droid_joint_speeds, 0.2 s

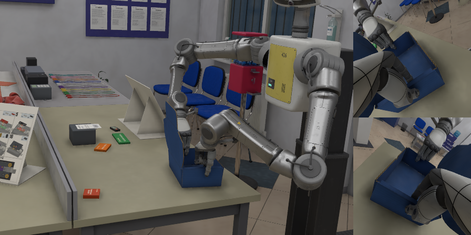R joints 70 59 -111 105 -43 14 103, 467 -115 62, -3 8 -100, 9 99 8, 0, tips 17 42 132, 18 60 134, 7 49 67, -12 46 60. L joints 16 32 -29 124 64 -87 -37, 452 120 62, 0 0 -100, 4 100 0, 0, tips 17 -40 132, 18 -59 133, 7 -48 70, -11 -46 62. Torso joints 792. Base. Camera 984 1581 667, -26 -93 -25, -97 25 5

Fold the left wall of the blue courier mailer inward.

[-0.46, 0.14, 0.45, 0.04, 0.08, 0.07, -0.38, 1.00, 0.000, 0.000, 0.000, 0.000, 0.000, 0.000, 0.000, 0.000, 0.000, 0.000, 0.000, 0.000, -0.09, 0.02, 0.16, -0.05, 0.24, 0.15, -0.18, 1.00, 0.000, -0.006, -0.005, -0.003, 0.009, -0.010, 0.000, -0.005, -0.004, 0.000, 0.000, 0.000, 0.000, 0.000, 0.000, 0.00]
